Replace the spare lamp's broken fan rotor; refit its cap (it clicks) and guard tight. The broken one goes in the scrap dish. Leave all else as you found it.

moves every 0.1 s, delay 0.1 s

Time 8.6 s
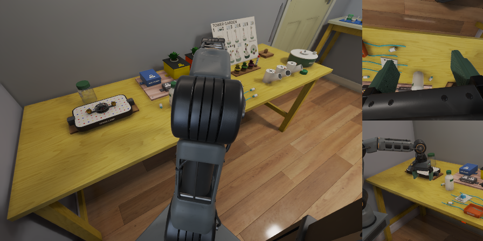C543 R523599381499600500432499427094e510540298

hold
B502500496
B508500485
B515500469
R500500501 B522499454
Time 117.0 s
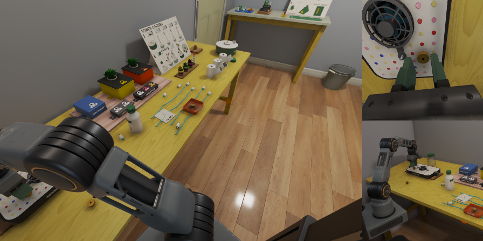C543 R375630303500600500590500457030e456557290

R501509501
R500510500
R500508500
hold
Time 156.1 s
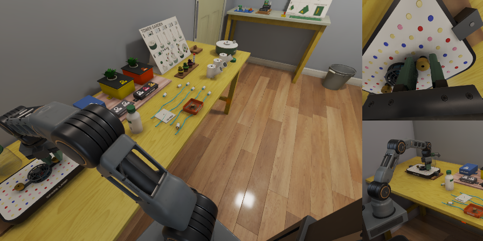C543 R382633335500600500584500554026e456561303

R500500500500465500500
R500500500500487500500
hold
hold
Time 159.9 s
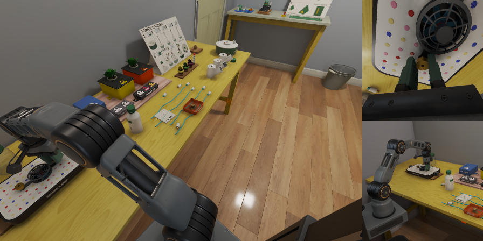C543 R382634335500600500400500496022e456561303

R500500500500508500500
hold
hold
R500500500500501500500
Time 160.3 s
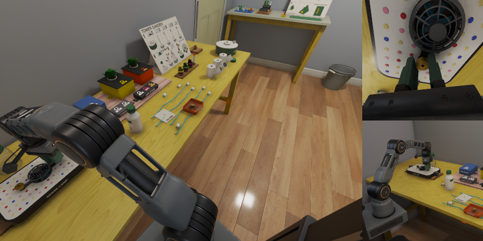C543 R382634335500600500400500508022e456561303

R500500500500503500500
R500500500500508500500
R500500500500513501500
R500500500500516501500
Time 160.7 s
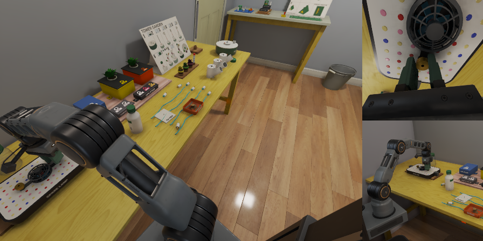C543 R382634335500600500401500516022e456561303

R500500500500517500500
R500500500500517500500
R500500500500516500500
R500500500500512500500
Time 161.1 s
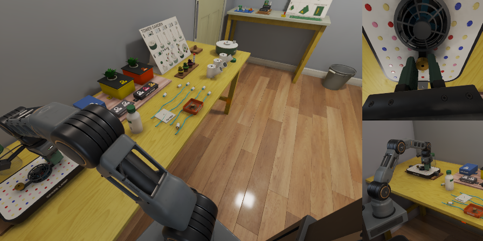C543 R382634335500600500408500538022e456561303

R500500500500509500500
R500500500500498500500
hold
hold
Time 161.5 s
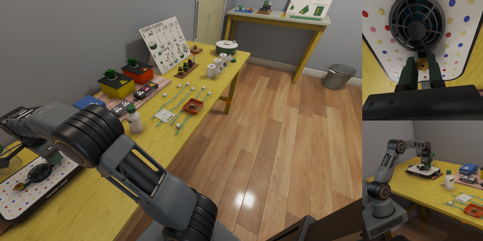C543 R382634335500600500410500543022e456561303

R500500500500499500500
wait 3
R500500501500501501500
R500500501500507501500
R500500501500513500500
R500500500500516500500
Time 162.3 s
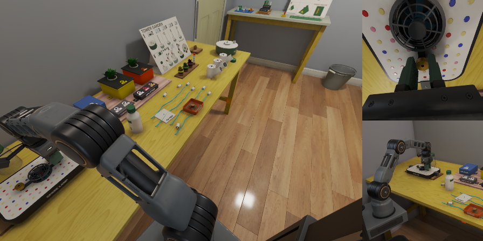C543 R382634335500600500411500546022e456561303

R500500500500515500500
hold
R500500500500504500500
hold
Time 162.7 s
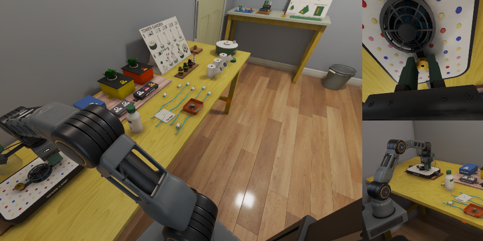C543 R382634335500600500420500560022e456561303

hold
R500500500500502500512
hold
hold
hold
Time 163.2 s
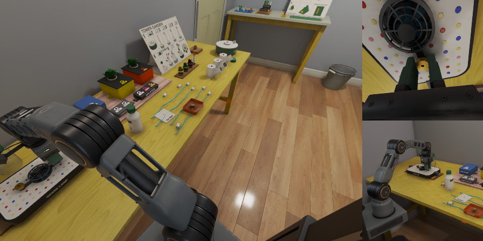C543 R382634335500600500421500561022e456561303

hold
hold
R500498500
R501490500
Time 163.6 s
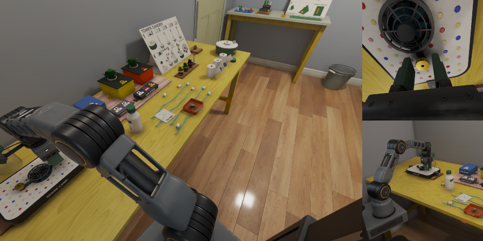C543 R382634335500600500422500562034e456561303

R502481500
R508469497
R515462493
R524463489
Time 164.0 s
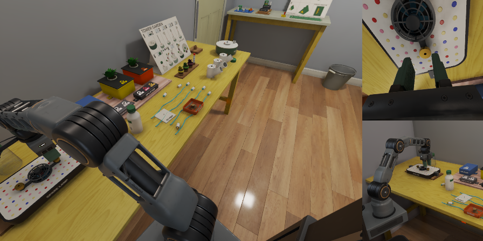C543 R384624334500600500422500562034e459558301

R528471487
R524479490
R516487493
R507495497
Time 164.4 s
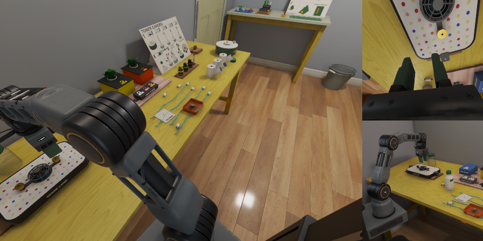C543 R394612330500600500422500562034e470549296

R502498499
hold
hold
hold
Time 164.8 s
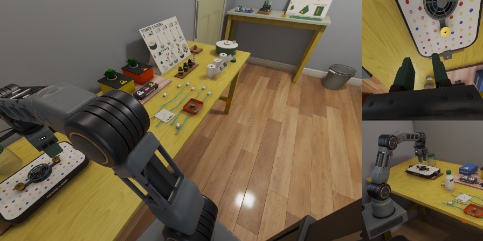C543 R395611329500600500422500562034e472548296

hold
hold
hold
hold
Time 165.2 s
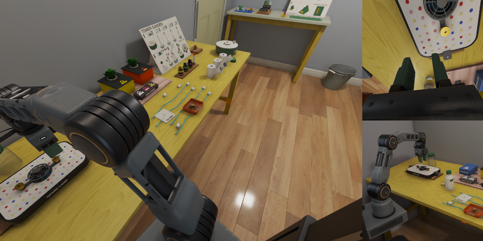C543 R395611329500600500422500562034e472548296

hold
hold
hold
hold
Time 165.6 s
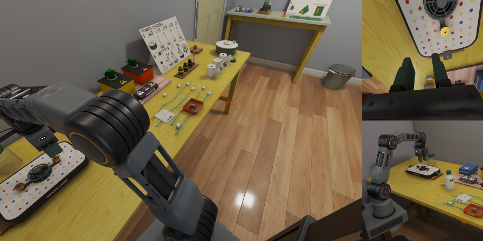C543 R395611329500600500422500562034e472548296

done
